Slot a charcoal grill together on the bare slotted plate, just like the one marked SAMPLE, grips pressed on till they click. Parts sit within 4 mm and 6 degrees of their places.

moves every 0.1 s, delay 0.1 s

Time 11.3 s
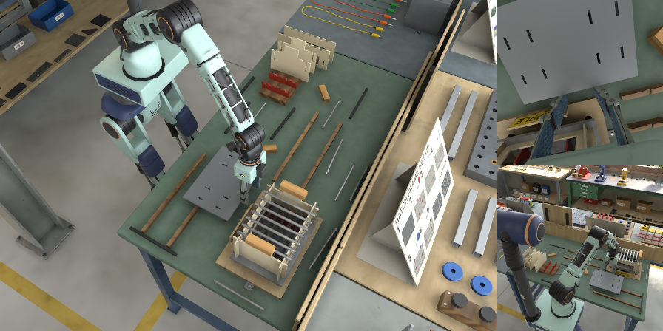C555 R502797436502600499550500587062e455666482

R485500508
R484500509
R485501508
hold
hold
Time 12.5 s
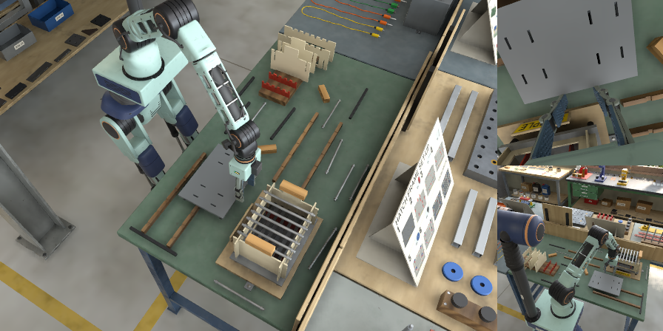C555 R499797437500600499550500586062e455665482

R504492498
R503482501
R503470509
R505464520500500500466
R508472535
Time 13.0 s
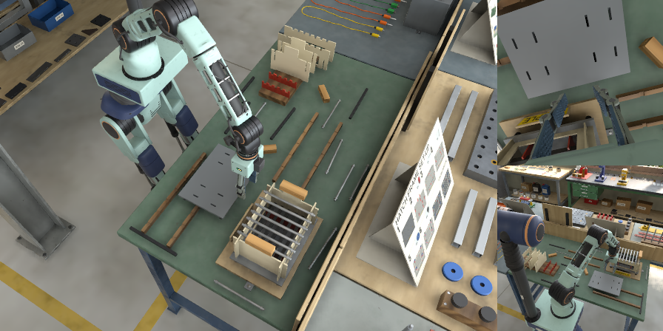C555 R501788439500600500550500586062e453659488

R512485546
R513495550
R513497551
R512498552
R513498552
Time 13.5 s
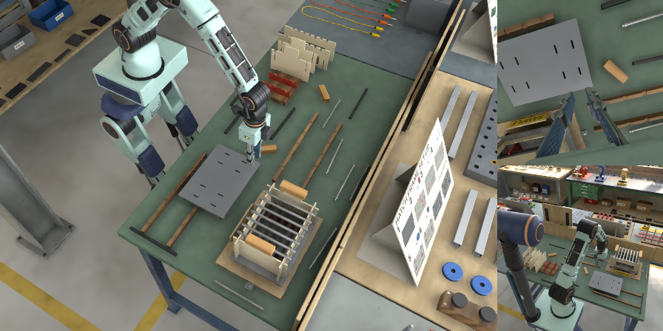C555 R507781464500600499550501586028e455650502

R513498552
R513498552
R513498552
R513498553
R513498551
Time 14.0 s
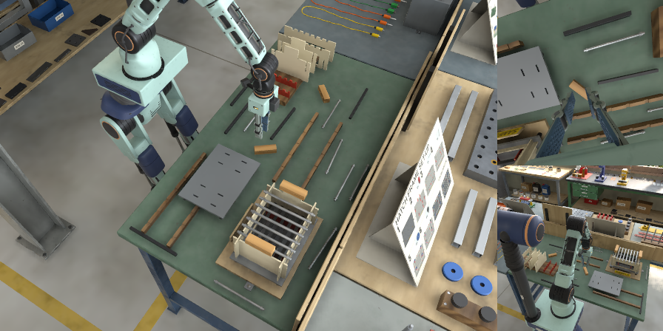C555 R514780493500600500550501586028e457646516

R513498552
R513499552
R513498551
R513498552
R513498552
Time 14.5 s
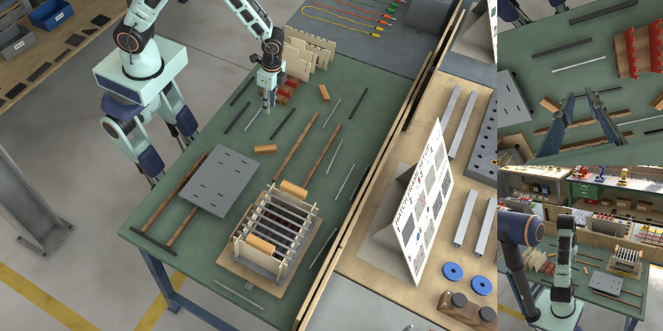C555 R520779521499600500550501586028e461646529

R513498553
R513499551
R513502550501500499500
R511506545
R506512529
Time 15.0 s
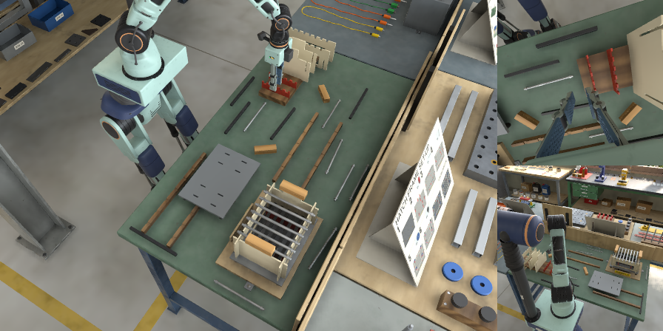C555 R527779549500600500550500586028e465649542

R503516512
R501512502
hold
hold
R498506500
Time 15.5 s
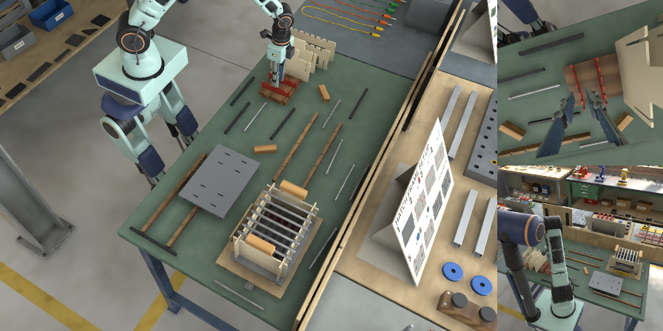C555 R528784554500600500550500586028e468651543

R497512500
R497519500
R499523500
R500520500
R500512500
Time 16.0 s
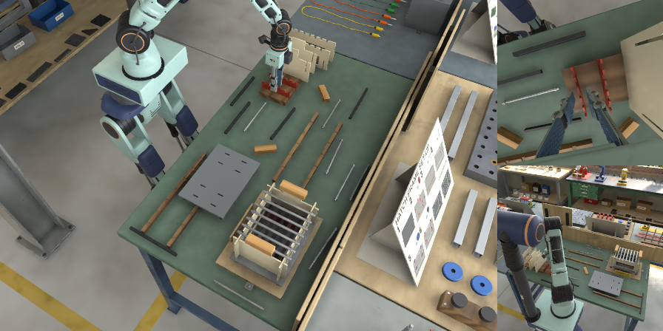C555 R527793554500600501550500586028e472656544

R500506500
R500502500
hold
R500499500499500500472
hold
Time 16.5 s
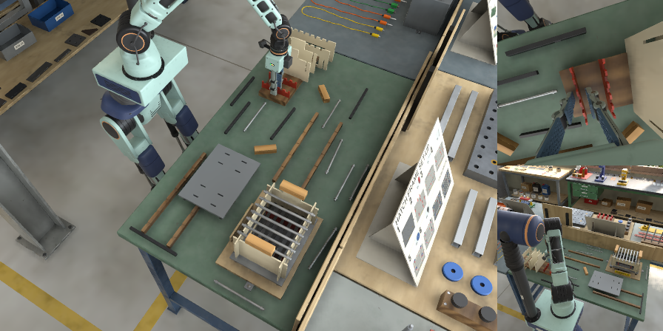C555 R527795554500600500550500586028e473656544

R500500500
hold
hold
hold
R500499500
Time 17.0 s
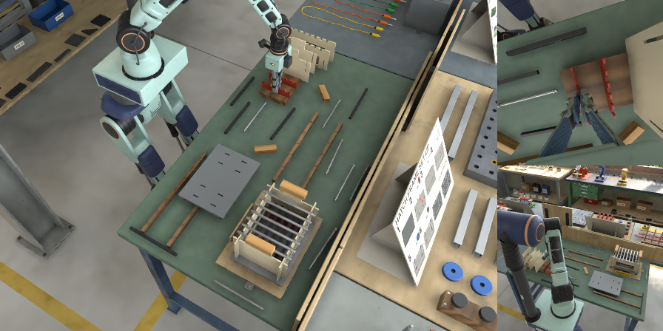C555 R527795554500600500550500586003e473656545

R500492500
R500481499
R497468494
R493460487
R486469473
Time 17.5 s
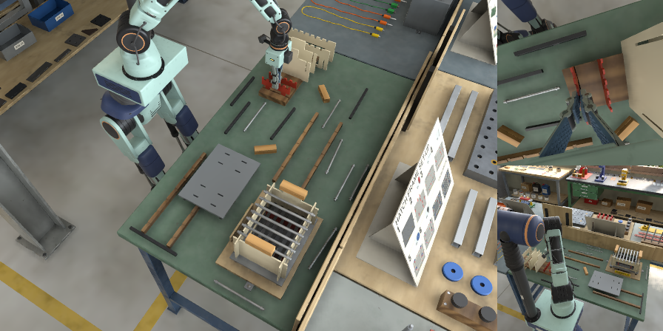C555 R527785552500600500550500586003e465649542

R480484460
R477495453
R476499452499500501500
R476500453
R477500453499500501500
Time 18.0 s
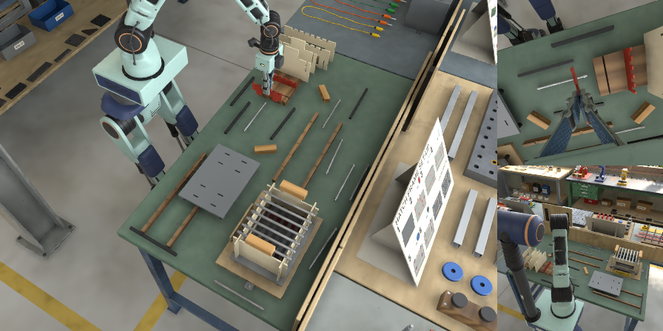C555 R515779530500600499550501587003e456642532

R476500453
R476500453
R476500453499500501500
R476501452
R476501451
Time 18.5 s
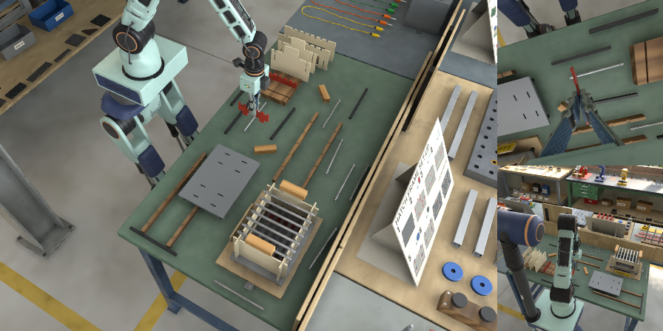C555 R503779504499600499550502587003e450640521

R476500452
R476500452498500501500
R476500453
R477500452
R476500453
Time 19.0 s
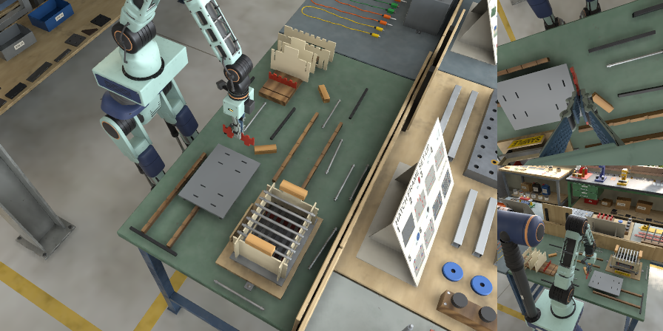C555 R490779478498600497550503587003e445641510

R476500453
R476500452
R476501453498500501500
R476501453
R478504454
